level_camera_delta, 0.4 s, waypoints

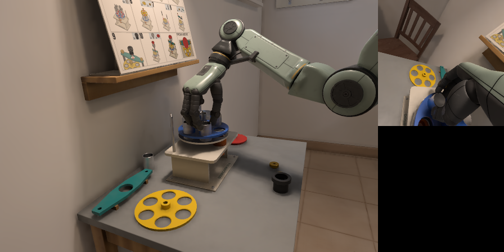R 33 219 671, 0 100 -2, -86 -1 -52, 31, tips 19 30 148, 31 81 150, 8 80 150, -14 51 67. Camera 397, -2 32 95, 100 6 0

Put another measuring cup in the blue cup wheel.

R500499500500500500504t500498500i500503500m500503500r500500500
